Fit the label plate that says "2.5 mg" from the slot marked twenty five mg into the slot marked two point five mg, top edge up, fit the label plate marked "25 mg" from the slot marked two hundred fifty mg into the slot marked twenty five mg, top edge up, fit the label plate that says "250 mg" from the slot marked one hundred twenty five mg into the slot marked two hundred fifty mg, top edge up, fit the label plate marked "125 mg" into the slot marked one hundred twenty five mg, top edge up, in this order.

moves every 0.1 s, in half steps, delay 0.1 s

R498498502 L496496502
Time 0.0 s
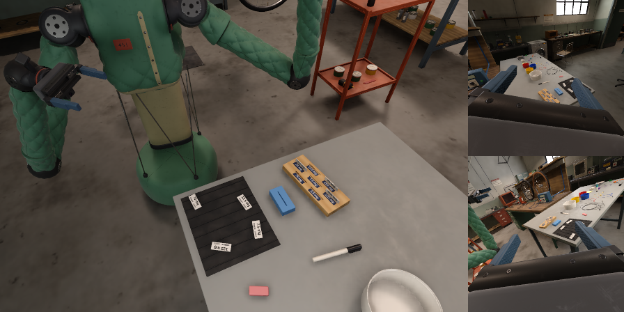C548 R403604404595507469469511406110e295711435 L553566450493507401405530509110e563683532

L497504496502502498500
L495516487506504497494
L491534473513506495500
L489550456521510494495
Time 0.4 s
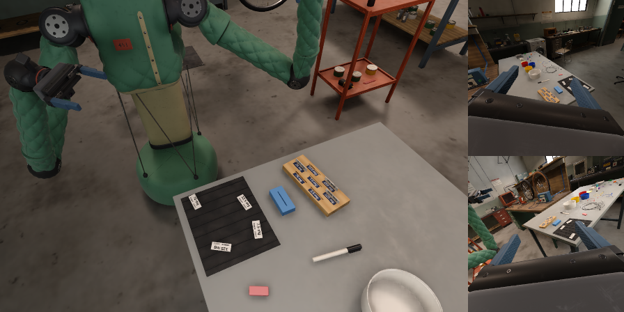C548 R403604404595508469469511406110e295710435 L553568448491510401406531512104e563683533

L487566444527514491500
L486576436529516489495
L486580434531516490500e511486509
L484582434531516490494
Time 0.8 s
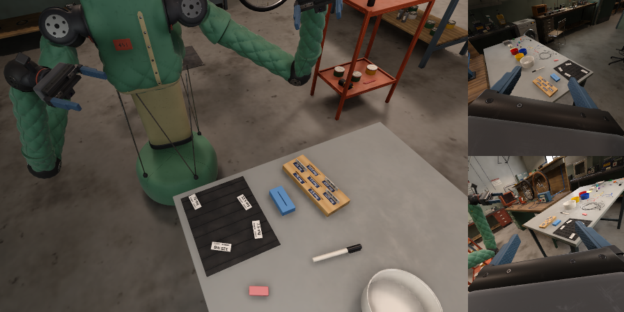C548 R403604404595508469469511406110e295710435 L550583435482530406410533528094e565681537

L484582434531518490500
R496496502 L486582436531520490495
L486580436531520490500e516470486
L486578436529518491495e511472473
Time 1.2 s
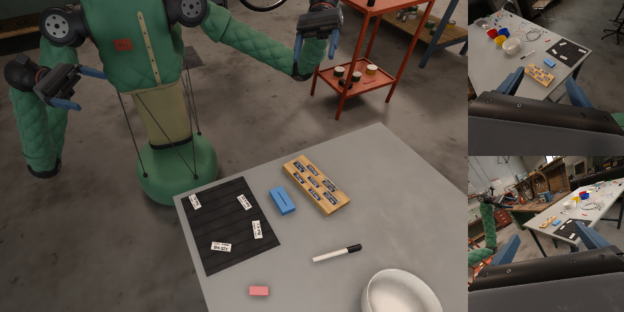C548 R403604404595508469469511406110e295710435 L547604419473555421419530549083e569674537

L486578436529520491500e509474463
L487578438529520491495e505476454
L487580438531520492500e501480442
L487578438529520491494e494488433
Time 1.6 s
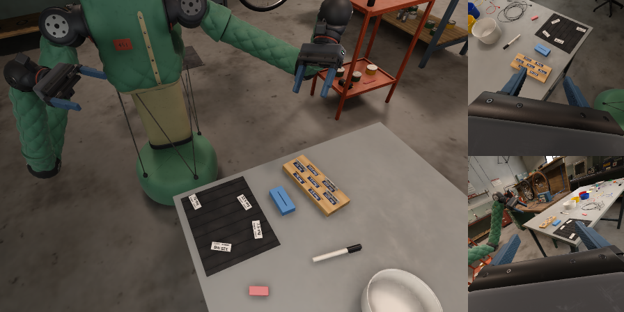C548 R403604404595508469469511406110e295710435 L545620407467570437427523565073e570670531

L487576438529522493500
L485574438529522493495e498472435
L485576440529522493500e505458444
L489578444529520493500e506450446
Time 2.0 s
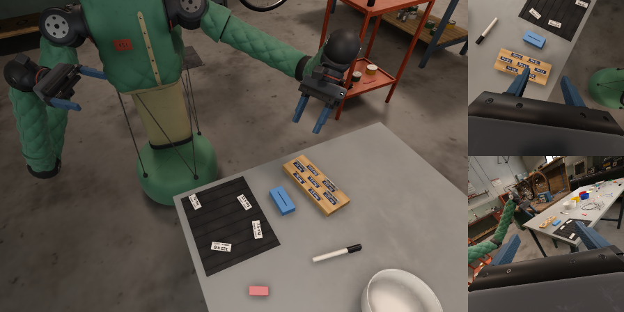C548 R403604404595508469469511406110e295710435 L543637393462583460440511579062e570666518

L493576457523516497500e496478453
L496574469514510498500
L496562485
L497542496
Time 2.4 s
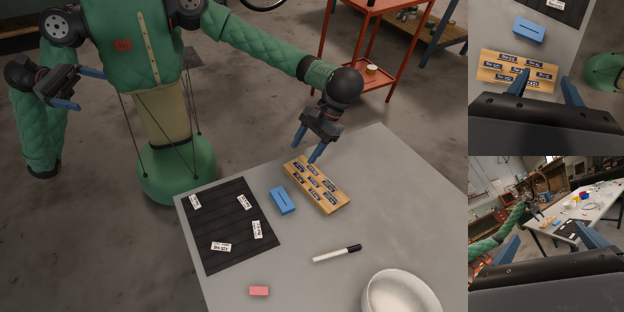C548 R403604404595508469469511406110e295710435 L542655384461589477449499586062e569661510

L498522502
hold
hold
L496496500
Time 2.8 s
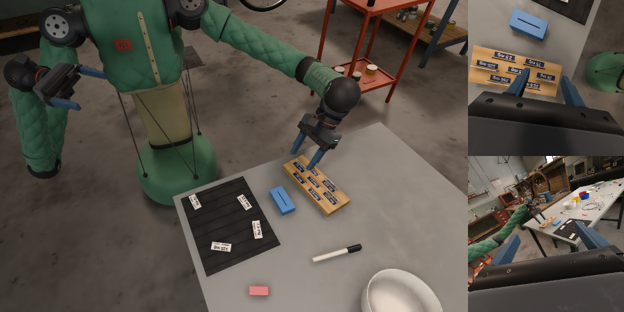C548 R403604404595508469469511406110e295710435 L542658384461589477449500586062e569663511

hold
L498496502500502500500
hold
hold
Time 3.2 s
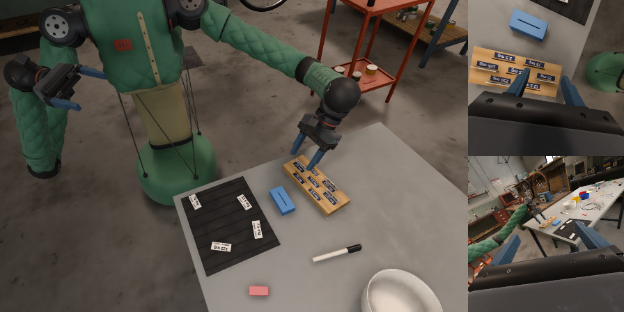C548 R403604404595508469469511406110e295710435 L542658384460589477449500586062e569663511

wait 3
L496492502
hold
L496494502
hold
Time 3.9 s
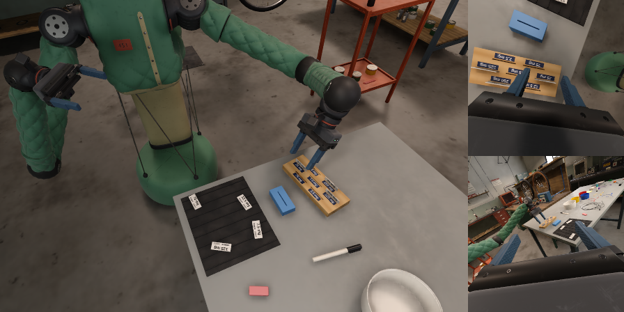C548 R403604404595508469469511406110e295710435 L541658384460589477449500586062e569663511

hold
L499506506
L499518510
L501522510500498498500
L501522506
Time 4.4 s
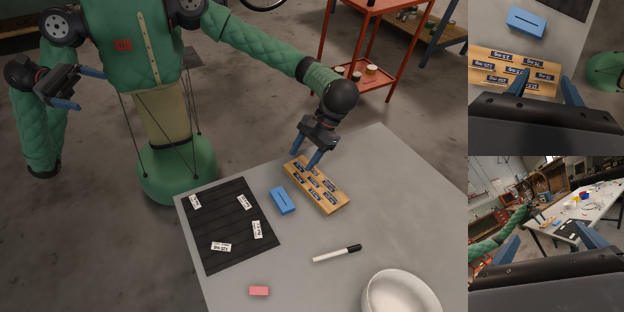C548 R403604404595508469469511406110e295710435 L541661385461589477449500586062e569663512

L500520504
L498516502
L498506502500500500500
L498500502
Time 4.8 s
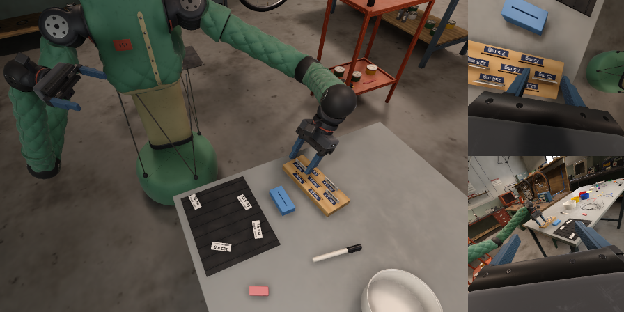C548 R403604404595508469469511406110e295710435 L541665385461589477449500586062e569665514

L498496502500500500481
hold
L498496502
hold
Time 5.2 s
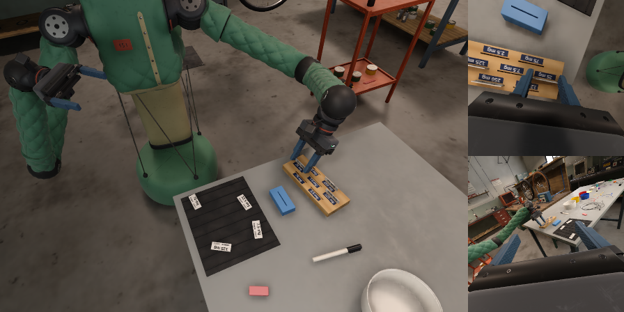C548 R403604404595508469469511406110e295710435 L541665386461589477449500586049e569665515

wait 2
L498488502
L498478502
L498468502
L498462498
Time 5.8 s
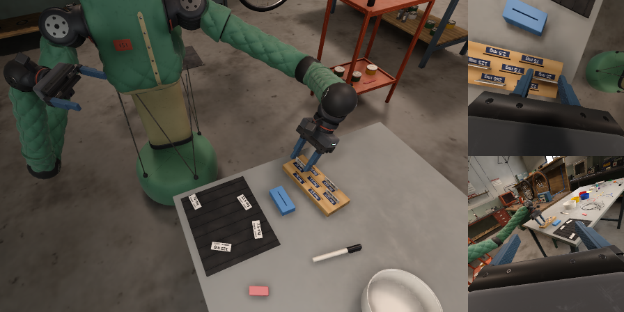C548 R403604404595508469469511406110e295710435 L541662386461589477449500586049e570663514

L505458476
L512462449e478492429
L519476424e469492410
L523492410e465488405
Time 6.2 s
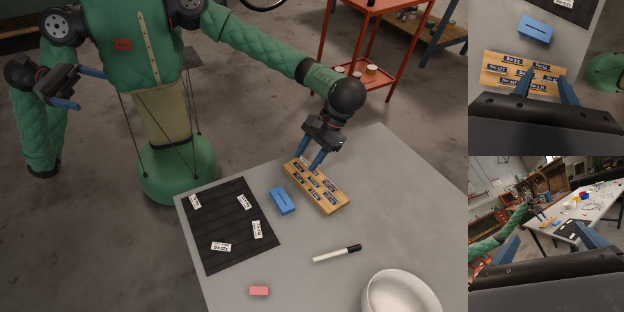C548 R403604404595508469469511406110e294710435 L544656376461589477449499586049e567661502

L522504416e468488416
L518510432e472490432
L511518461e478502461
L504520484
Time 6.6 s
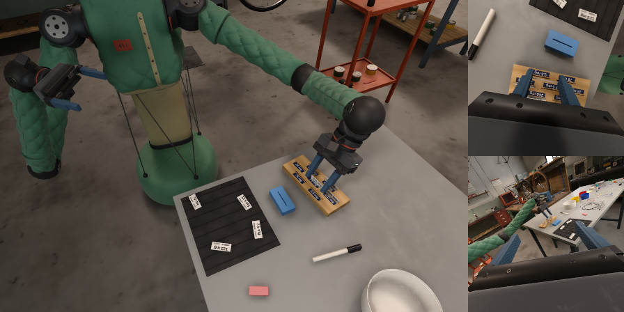C548 R403604404595508469469511406110e295710435 L549658362461589477449499586049e562659491

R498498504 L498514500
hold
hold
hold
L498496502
